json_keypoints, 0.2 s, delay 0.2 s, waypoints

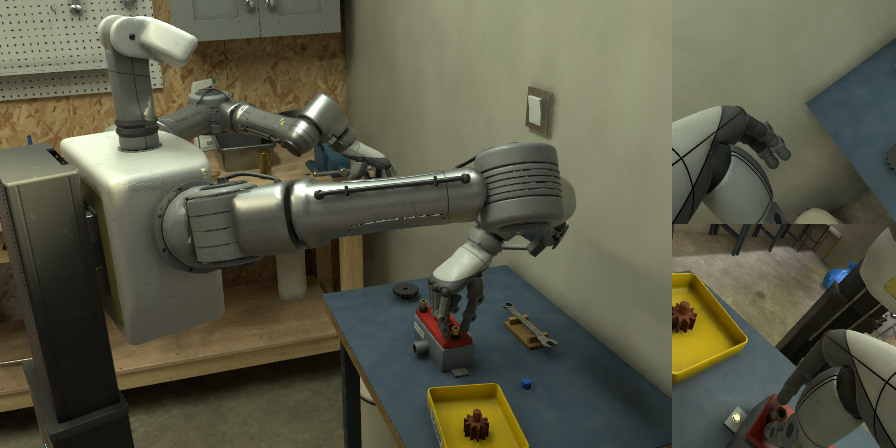R 483 -280 84, 0 1 -100, -99 16 0, 10, tips 16 32 135, 17 70 136, 7 47 76, -11 44 67. L 603 128 182, 0 0 -100, -95 31 0, 69, tips 12 -8 134, 25 -93 136, 7 -93 135, -11 -43 71. Base. Camera -232 -1016 692, 50 78 -37, 83 -55 -4
{"right": {"points": [482.9, -280.7, 204.1, 497.7, -281.8, 84.1, 468.4, -277.2, 84.1], "thumb": [15.5, 32.2, 134.5], "index": [16.7, 69.5, 135.5], "middle": [7.1, 46.6, 75.7], "ring": [-10.5, 43.6, 67.3]}, "left": {"points": [603.0, 127.5, 302.2, 560.6, 141.1, 182.2, 644.9, 113.9, 182.1], "thumb": [11.6, -8.3, 134.2], "index": [25.4, -93.2, 135.6], "middle": [6.9, -93.0, 135.5], "ring": [-10.9, -43.5, 71.0]}, "base": [0.0, 0.0, 0.000]}

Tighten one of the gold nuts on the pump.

{"right": {"points": [482.5, -278.6, 204.2, 491.2, -272.2, 84.2, 474.2, -285.3, 84.2], "thumb": [16.5, 37.3, 134.5], "index": [16.7, 62.8, 135.6], "middle": [7.1, 46.9, 79.8], "ring": [-10.5, 43.7, 70.7]}, "left": {"points": [602.9, 127.8, 302.3, 560.4, 141.5, 182.3, 644.8, 113.8, 182.2], "thumb": [11.3, -8.5, 134.2], "index": [26.4, -93.1, 135.4], "middle": [6.8, -93.2, 135.5], "ring": [-10.9, -43.3, 70.6]}}
